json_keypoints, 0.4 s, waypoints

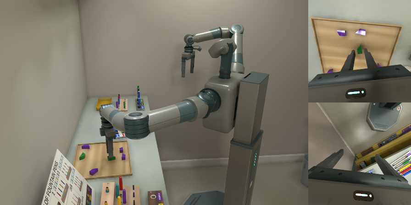R 469 -358 304, 0 0 -100, 0 100 0, 128. L 483 516 48, 0 0 -100, -83 55 0, 36. Base. Camera -452 1459 886, 52 -77 -38, -83 -56 0
{"right": {"points": [469.6, -357.8, 424.3, 469.4, -431.7, 304.3, 469.4, -283.7, 304.3]}, "left": {"points": [482.8, 515.3, 168.2, 459.5, 531.3, 48.2, 506.1, 500.4, 48.1]}, "base": [0.0, 0.0, 0.000]}

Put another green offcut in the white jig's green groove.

{"right": {"points": [469.5, -357.7, 424.3, 469.4, -431.6, 304.3, 469.4, -283.6, 304.4]}, "left": {"points": [482.9, 516.0, 148.7, 459.6, 532.0, 28.8, 506.3, 501.0, 28.7]}, "base": [0.0, 0.1, 0.000]}
